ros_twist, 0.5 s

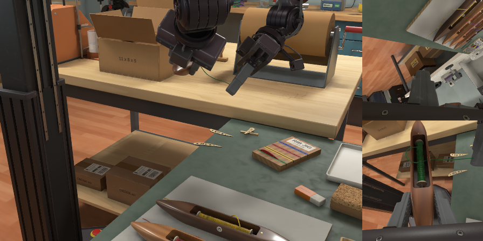R 402 -122 1059, -40 68 -62, 89 13 -43, 34. L 480 -30 990, -37 -68 -63, 47 -72 51, 0. Camera 669 -804 1245, -34 86 -39, 93 37 1

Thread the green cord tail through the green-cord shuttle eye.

right_twist: {linear: {x: 0.000, y: 0.000, z: 0.000}, angular: {x: 0.00, y: 0.00, z: 0.00}}
right_gripper: {position: 0.024}
left_twist: {linear: {x: 0.000, y: 0.000, z: -0.001}, angular: {x: -0.01, y: 0.00, z: 0.00}}
left_gripper: {position: 0.020}
